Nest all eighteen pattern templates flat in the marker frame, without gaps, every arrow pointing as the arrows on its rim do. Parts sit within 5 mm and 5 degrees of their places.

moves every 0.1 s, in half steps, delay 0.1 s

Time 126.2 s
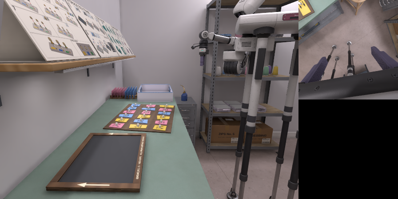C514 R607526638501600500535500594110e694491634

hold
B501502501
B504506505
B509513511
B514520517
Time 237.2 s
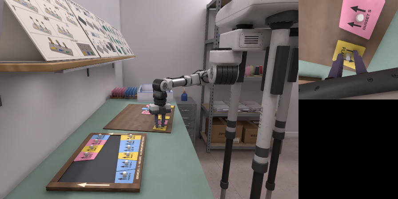C514 R515601496500600500594500533016e585541553

hold
hold
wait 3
R500490500e498488502
R500480500
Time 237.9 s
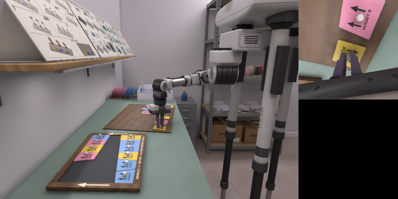C514 R515600496500600500594500533012e585540553

R498470498
R495464493
R488464482500494500500
R478468467500484500500
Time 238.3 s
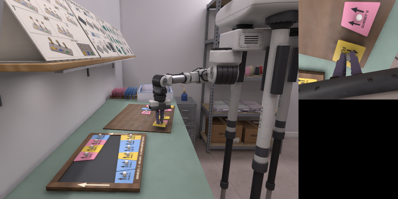C514 R513593494500600500594500535012e582537554

R464474449500470500500
R453480436500456500500
R443486423500438500500e384484480
R434492412500422500500e373486469
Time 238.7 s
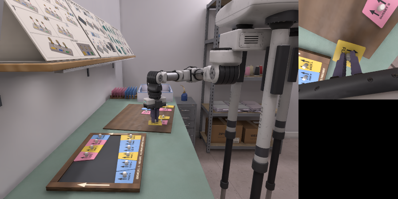C514 R504589482500600501579499562012e562534551

R429496401500410500500e367492454
R426500396500404500500e366490440
R422504392500402502500e372492426
R421504390498400502500e381496415
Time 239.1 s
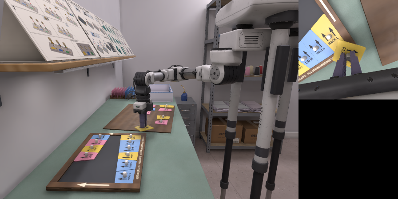C514 R491589463501600501530499595012e540533543

R421506388498400500500e390494408
R419508388500400500500e399496401
R419508388500400502500e408494392
R419506390498400502500e422490394
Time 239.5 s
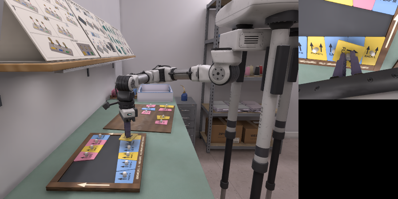C514 R472590436501600501451500587012e512531518

R419506390498400502500
R418508392500400502500
R422508394500400502500
R424506398500400502500e462496381
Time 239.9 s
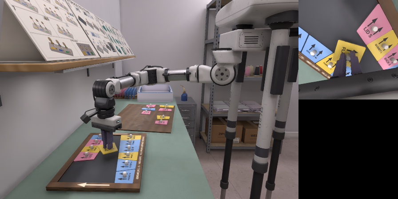C514 R456592413501600501405501532012e499531493

R429506407500406502500e472492384
R434506416500416502500e480494385
R442506427498430502500e488498398
R453506440498444502500
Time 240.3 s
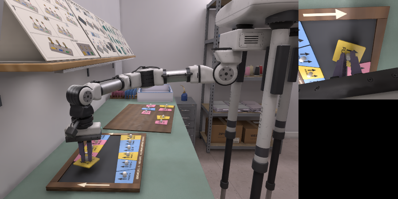C514 R442593394501600500404501471012e494529468

R467504460500464502500
R479504477500480502500
R487502490500490502500
R492502497
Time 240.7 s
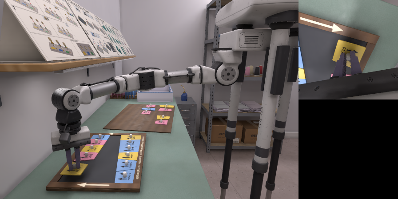C514 R438594388500600500411500454012e494530459

hold
R498500500500500500500
hold
hold
R500508500
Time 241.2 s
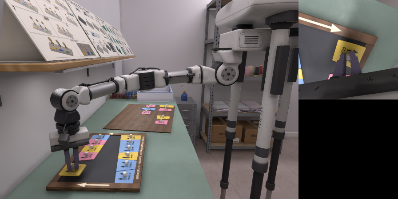C514 R437594387500600500412500452012e494530458

R500516500
R500520500
R498520500498500500500
R500518500
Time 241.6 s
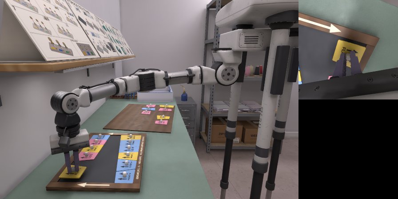C514 R437597387500600500412500453012e495532457

R500514500
R498508498
R495504495
R495500495
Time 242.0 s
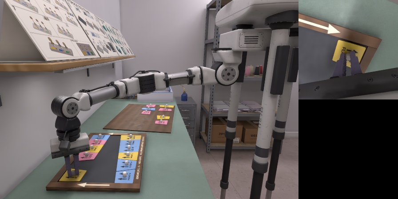C514 R437599387500600499412500452012e495533456

R495500495
hold
hold
hold
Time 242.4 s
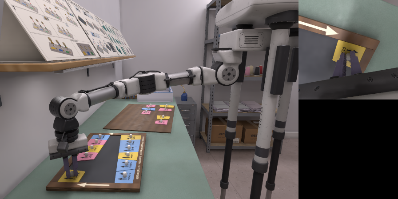C514 R436599386500600499412500452012e495533455

R498500502500500500514
hold
hold
hold
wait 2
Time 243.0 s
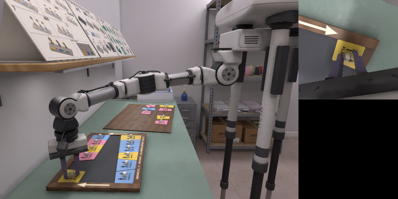C514 R436599386500600499412500452026e495533455

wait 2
R500492500
R502482500
R502474502
R505470507
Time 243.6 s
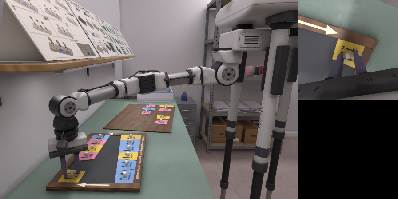C514 R436597386500600499412500452026e495532456

R514472520500502500500e496478536
R524478537
R536486557500504500500
R546492572500508498500
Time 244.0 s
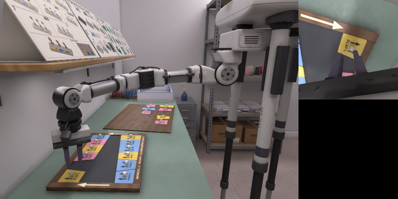C514 R439592392500600500412499453026e494529468

R556498589500510498500
R565502600500512498500e523500624
R570504609500514498500e535496629
R573502613500516498500e544498624
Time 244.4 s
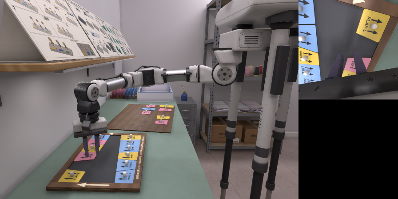C514 R450591408500600500409499459026e497529486

R575504616502518498500e554504621
R575504618502518498500e566502621
R575502618500518498500e575504614
R575502618500518498500e587500613
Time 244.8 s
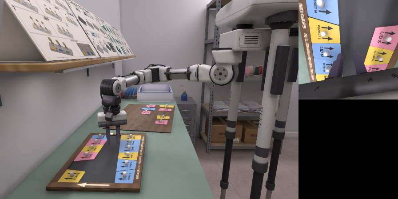C514 R465592432499600500404499471026e508529512

R575502618500518498500e595500602
R574502620500516498500e605494597
R574502620500516498500
R576504620502518498500
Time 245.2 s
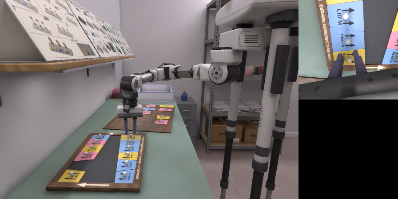C514 R482592460499600500401499484026e534529539

R575502618502518500500
R575504618500518500500e640492557
R573506617500518498500e644490545
R571506615500516498500e643490531
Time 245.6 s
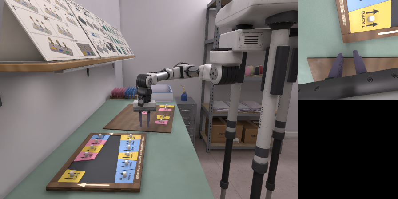C514 R496593482499600500400499496026e556528550

R568506607502514498500e637488520
R565506598502514498500e628490509
R554506585500512500500e609490499
R546504572500508500500e586492492
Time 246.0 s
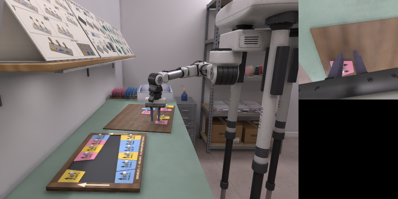C514 R510594504500600500400500507026e585526555

R532504552502506498500
R520504533
R510504517
R505500509
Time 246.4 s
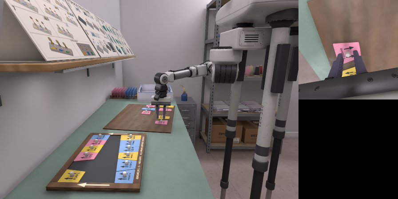C514 R517595516500600500401500511026e600525553

hold
hold
hold
R498506498498500500500
R498514498
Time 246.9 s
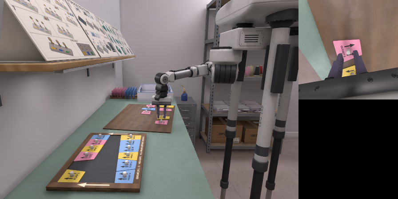C514 R518595517500600501401500512026e600525553

R498522498
R498526500
R500522500
R500514500
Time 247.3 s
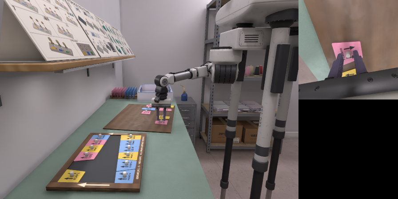C514 R517600517500600500401500512026e599528553

hold
R500502500
R500500500500500500474
hold
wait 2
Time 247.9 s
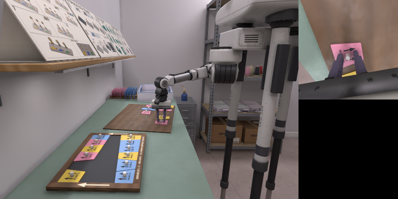C514 R517601516500600500401500512026e599529553

hold
hold
hold
hold
R500492500
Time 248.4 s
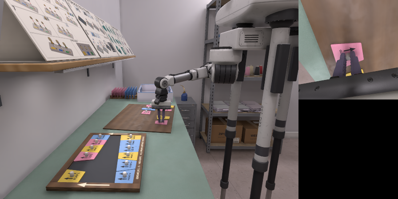C514 R518601516500600500401500512012e599529553

R500480500
R498470498
R495464493
R486464480
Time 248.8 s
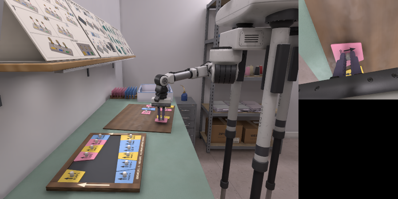C514 R517595516500600500401500512012e599526553

R474466465
R460474445
R450480430e407494505
R442488414500498500500e389496501
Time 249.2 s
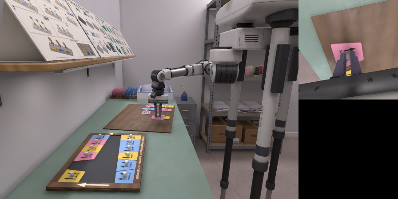C514 R511590507500600500401500512012e591525554

R433492403e370498491
R428496395500498502500
R423498390500498502500
R423502388498496500500
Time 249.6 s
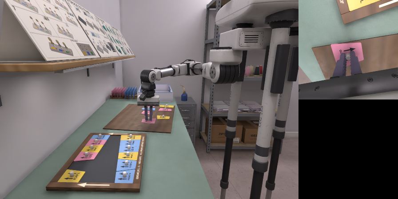C514 R495588484500600500401500510012e557525550

R421506386e362506439
R421506386500498502500
R421506386500498502500
R421506388500496502500
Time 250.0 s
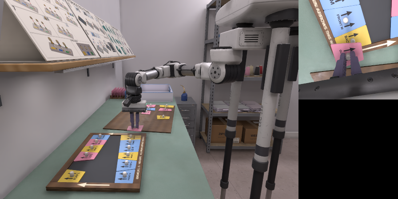C514 R479589460501600500400500508012e529527535

R421508388
R421508388500498502500e409504399
R421508388500498502500e417500389
R421506390500496502500e430500391
